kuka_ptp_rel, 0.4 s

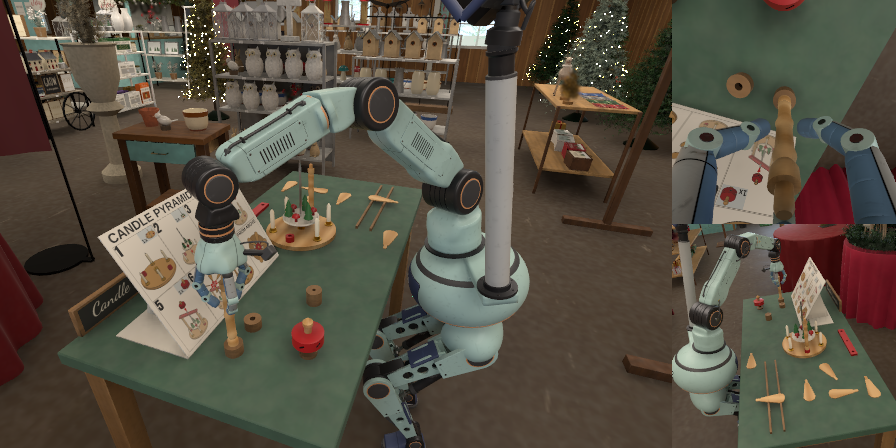R joints -38 35 68 -8 68 -21, 469 365 138, 0 0 -100, 47 88 0, 31, tips 0 -24 146, 20 12 146, -20 12 146. Torso joints 139. Base. Camera 240 936 624, 3 -88 -47, -100 -4 2

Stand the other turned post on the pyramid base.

GRIP(8.3)
SET_thumb({thumb_x 0.0, thumb_y 9.0, thumb_z -4.0})
SET_index({index_x -12.5, index_y -7.8, index_z -7.0})
SET_middle({middle_x 12.6, middle_y -6.6, middle_z -7.0})
